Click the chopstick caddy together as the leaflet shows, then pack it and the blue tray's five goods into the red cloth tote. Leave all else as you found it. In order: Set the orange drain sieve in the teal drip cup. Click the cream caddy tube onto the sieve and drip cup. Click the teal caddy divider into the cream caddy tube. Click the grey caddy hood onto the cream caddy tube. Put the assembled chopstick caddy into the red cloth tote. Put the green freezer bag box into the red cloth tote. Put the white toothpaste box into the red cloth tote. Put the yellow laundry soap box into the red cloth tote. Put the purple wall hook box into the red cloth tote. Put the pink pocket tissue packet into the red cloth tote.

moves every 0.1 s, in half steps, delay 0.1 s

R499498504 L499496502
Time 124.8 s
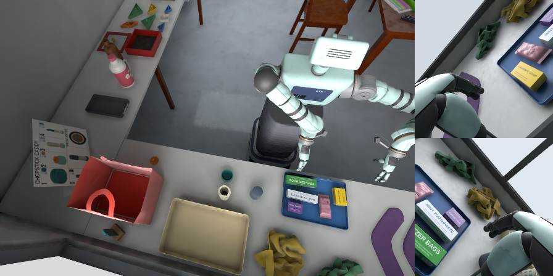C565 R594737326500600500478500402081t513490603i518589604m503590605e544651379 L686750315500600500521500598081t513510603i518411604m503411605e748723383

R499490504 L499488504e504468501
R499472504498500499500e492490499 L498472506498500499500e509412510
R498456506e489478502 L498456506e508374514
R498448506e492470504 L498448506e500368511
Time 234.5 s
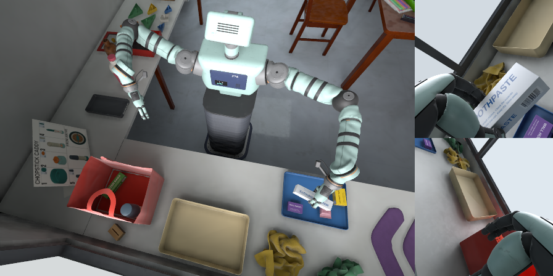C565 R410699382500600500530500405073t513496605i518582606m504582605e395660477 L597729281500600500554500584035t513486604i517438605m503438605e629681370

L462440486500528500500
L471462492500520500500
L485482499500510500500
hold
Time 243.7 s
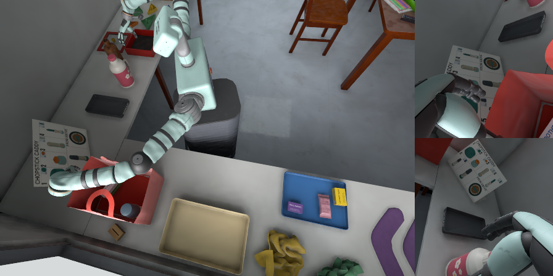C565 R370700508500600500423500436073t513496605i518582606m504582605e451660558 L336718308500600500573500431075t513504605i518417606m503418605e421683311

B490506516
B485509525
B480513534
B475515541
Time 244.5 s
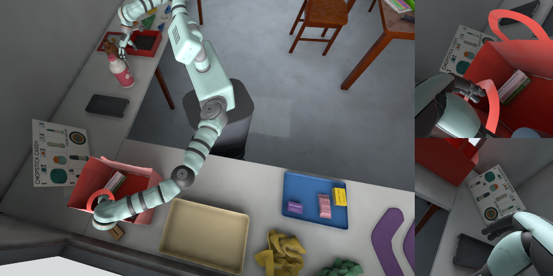C565 R376700476501600500439500421073t513496605i518582606m504582605e446660544 L387718274500600500586500449075t513504605i518417606m503418605e464683295

B457525571
B455526574
B453527577
B452527579
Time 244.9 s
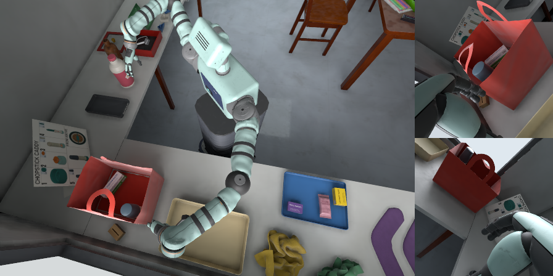C565 R391700445500600500458500409073t513496605i518582606m504582605e443660528 L447718251500600500595500469075t513504605i518417606m503418605e515683289

B451527580
B451527579
B452527578
B454526576
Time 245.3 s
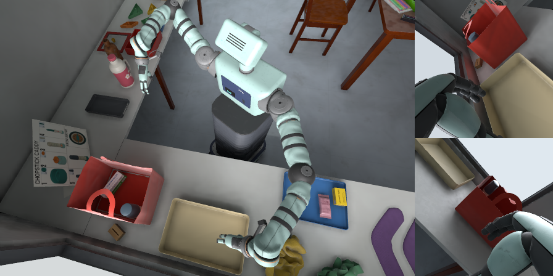C565 R414699416500600500482500402073t513496605i518582606m504582605e444660509 L516718241500600500600500494075t513504605i518417606m503418605e572683296

B456524573
B459523569
B462522563
B465521558
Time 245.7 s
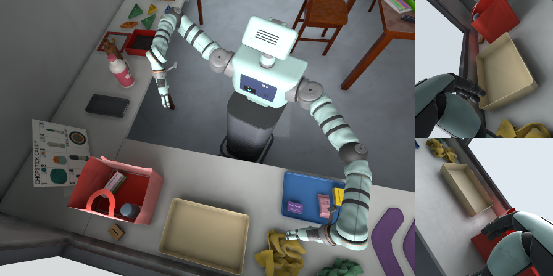C565 R440699396500600500504500400073t513496605i518582606m504582605e448660493 L578718248500600500599500516075t513504605i518417606m503418605e622684314

B469519552
B473516545
B478513537
B483511529
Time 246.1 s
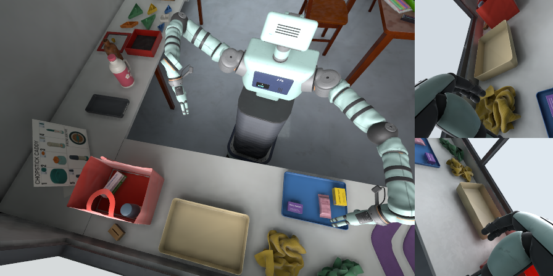C565 R461699385500600500520500402073t513496605i518582606m504582605e454660481 L620718261500600500595501531075t513504605i518417606m503418605e655684334

B488508521
B493504512
hold
hold
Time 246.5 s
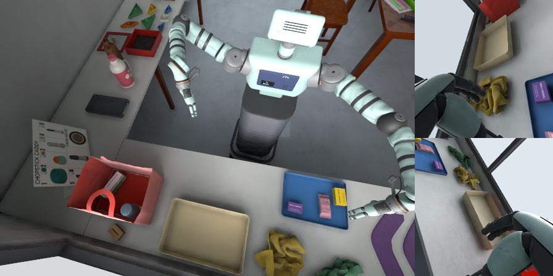C565 R468699382500600500525500403073t513496605i518582606m504582605e457660477 L634718267500600500593500536075t513504605i518417606m503418605e667684344

hold
hold
hold
hold
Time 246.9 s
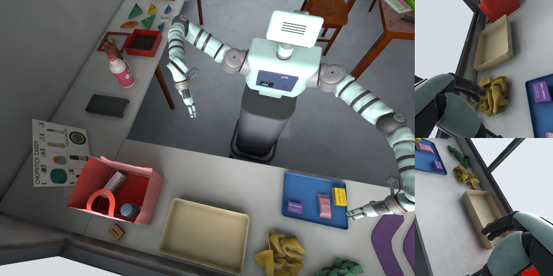C565 R467700382500600500525500403073t513496605i518582606m504582605e457660477 L633718267500600500593500536075t513504605i518417606m503418605e667684344

hold
hold
L503514499500510500500
L507536498500520500500e470530483
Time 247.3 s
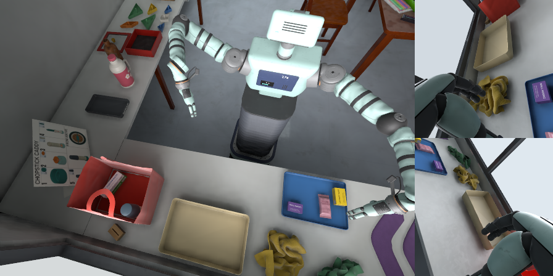C565 R467700382500600500525500403073t513496605i518582606m504582605e457660477 L633719267500600500594500535075t513504605i518417606m503418605e667684344

L510564502500526500500e466550483
L514588509500530500500e466558483
L519598518500530500500e472556490
L523596523500528500500
